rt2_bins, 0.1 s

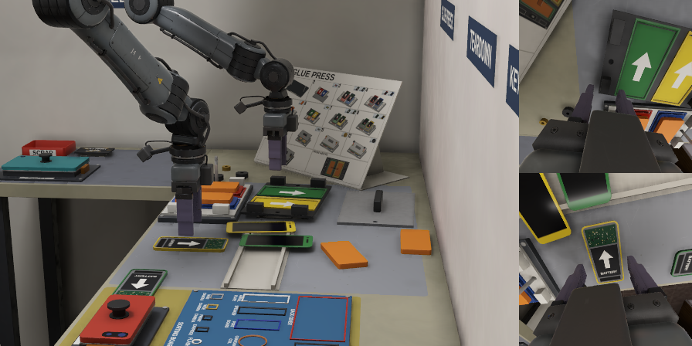R 55 -215 48, 0 0 -100, 1 -100 0, 77. L 185 194 68, 0 0 -100, -12 -99 0, 43. Base. Camera 380 -1779 556, -12 96 -25, 99 12 -1

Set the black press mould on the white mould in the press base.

0 128 128 128 128 128 128 45 128 128 128 128 128 128 140 128 128 128
